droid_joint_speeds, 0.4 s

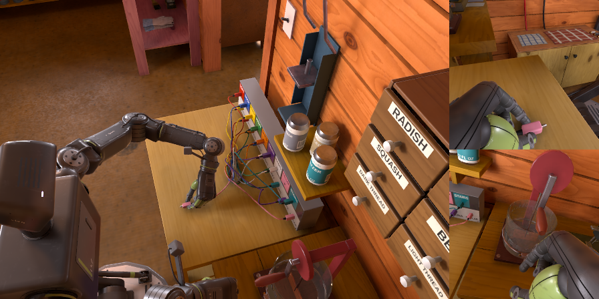R joints 115 64 -88 130 -97 74 -96, 417 -164 252, 5 37 -93, 99 -12 0, 12, tips 15 28 125, 15 65 125, 6 44 74, -10 41 66, -22 39 59. L joints 54 52 -59 87 119 -90 -40, 370 208 15, -59 -9 -81, -14 99 -1, 2, tips 15 -34 124, 16 -59 125, 7 -44 69, -10 -40 61, -21 -39 55. Torso joints 283. Base. Camera 372 -440 1125, 11 61 -78, 98 -17 1

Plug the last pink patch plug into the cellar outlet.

[0.00, 0.00, 0.00, 0.00, 0.00, 0.00, 0.00, 0.88, 0.000, 0.000, 0.000, 0.000, 0.000, 0.000, 0.000, 0.000, 0.000, 0.000, 0.000, 0.000, 0.000, 0.000, 0.000, 0.01, 0.00, 0.01, 0.01, 0.01, -0.01, 0.02, 1.00, 0.000, 0.000, 0.000, 0.000, 0.000, 0.000, 0.000, -0.001, -0.009, 0.000, -0.002, -0.009, -0.002, -0.002, -0.007, 0.000, 0.000, 0.000, 0.000]
